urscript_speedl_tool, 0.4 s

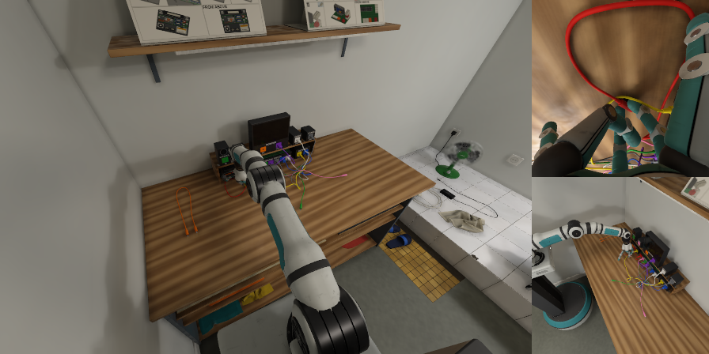R -109 820 816, 9 99 13, 57 -16 80, 28, tips 0 28 100, 111 -37 130, 12 15 148, -11 14 148, -112 -36 130. Base. Camera 835, 0 68 73, 100 0 0

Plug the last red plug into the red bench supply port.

speedl(in_tool([0.000, 0.000, 0.000, 0.00, 0.00, 0.00]), a=5)
rq_move(238)
set_thumb([0.000, 0.000, 0.000])
set_index([0.000, 0.000, 0.000])
set_middle([-0.013, -0.008, -0.010])
set_ring([0.009, -0.004, -0.006])
set_little([0.000, 0.000, 0.000])
set_base([0.000, 0.000, 0.000])
